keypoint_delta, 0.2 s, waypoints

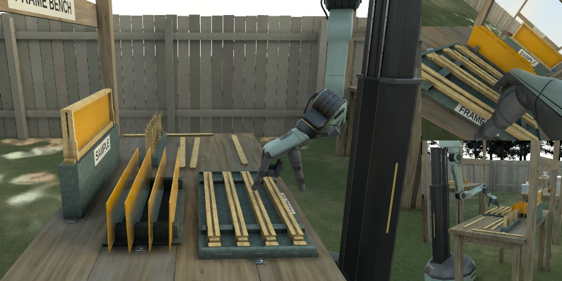R 190 383 959, -4 100 -2, -100 -4 -2, 80, tips 20 -12 148, 21 122 150, 8 53 93, -13 49 80. Base. Camera 440, 0 26 97, 100 0 0

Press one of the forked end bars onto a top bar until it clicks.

R497498505493500500505501500t499506501i498495500m500500496r500500499 B500500500
